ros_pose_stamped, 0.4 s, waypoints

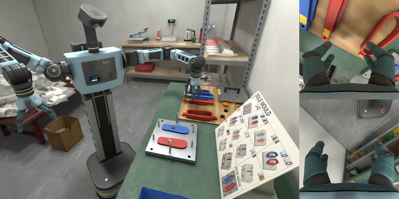R 303 -360 197, 0 0 -100, 0 100 0, 112, tips 19 -66 131, 19 66 131, -19 66 131, -19 -66 131. L 413 482 115, -7 -1 -100, 94 -34 -6, 79, tips 18 48 131, 19 -48 131, -19 -47 131, -19 48 131. Base. Camera 1052 -256 603, -74 47 -48, 55 83 -3
right_pose: {position: {x: 0.3027, y: -0.3600, z: 0.1972}, orientation: {x: -0.001, y: -1.000, z: 0.000, w: 0.001}}
right_gripper: {position: 0.1117}
right_thumb: {thumb_x: 0.0186, thumb_y: -0.0658, thumb_z: 0.1312}
right_index: {index_x: 0.0186, index_y: 0.0657, index_z: 0.1312}
right_middle: {middle_x: -0.0186, middle_y: 0.0657, middle_z: 0.1312}
right_ring: {ring_x: -0.0186, ring_y: -0.0657, ring_z: 0.1312}
left_pose: {position: {x: 0.4129, y: 0.4819, z: 0.1147}, orientation: {x: -0.818, y: -0.575, z: 0.031, w: 0.017}}
left_gripper: {position: 0.0793}
left_thumb: {thumb_x: 0.0185, thumb_y: 0.0476, thumb_z: 0.1313}
left_index: {index_x: 0.0186, index_y: -0.0479, index_z: 0.1313}
left_middle: {middle_x: -0.0186, middle_y: -0.0473, middle_z: 0.1312}
left_ring: {ring_x: -0.0186, ring_y: 0.0478, ring_z: 0.1311}
base: {forward: 0.0000, left: 0.0000, turn_left: 0.000}

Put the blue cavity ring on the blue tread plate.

right_pose: {position: {x: 0.3022, y: -0.3597, z: 0.1974}, orientation: {x: -0.001, y: -1.000, z: 0.000, w: 0.001}}
left_pose: {position: {x: 0.3753, y: 0.5370, z: 0.1151}, orientation: {x: -0.591, y: -0.806, z: 0.019, w: 0.021}}
left_gripper: {position: 0.0796}
left_thumb: {thumb_x: 0.0185, thumb_y: 0.0478, thumb_z: 0.1313}
left_index: {index_x: 0.0186, index_y: -0.0483, index_z: 0.1312}
left_middle: {middle_x: -0.0186, middle_y: -0.0477, middle_z: 0.1312}
left_ring: {ring_x: -0.0186, ring_y: 0.0482, ring_z: 0.1310}
base: {forward: -0.0001, left: 0.0002, turn_left: 0.000}
